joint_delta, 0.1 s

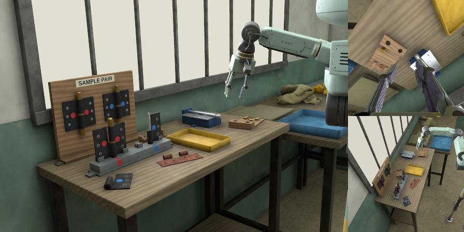R joints 62 102 -68 107 -82 93 -106, 736 -41 140, 29 6 -96, 42 89 18, 46. Torso joints 608. Base. Camera -300 841 390, 84 -49 -24, -51 -86 -4

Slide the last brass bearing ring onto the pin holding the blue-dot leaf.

R498493484453507527364500
